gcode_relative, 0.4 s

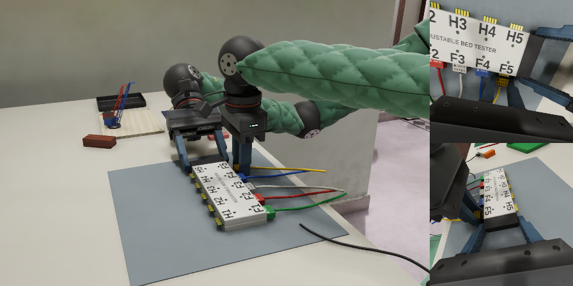R 887 -283 18, 16 80 -58, 98 -20 0, 70. L 838 -228 14, 1 0 -100, -21 -98 0, 23. Camera 1218 360 362, -44 -81 -39, -87 49 -2

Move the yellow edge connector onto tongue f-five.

T1 G91 G1 X0.0 Y0.1 Z0.0 A0.0 B0.0 C0.0 S59.6
T2 G91 G1 X1.3 Y-1.1 Z0.3 A0.1 B0.1 C1.3 S0.5
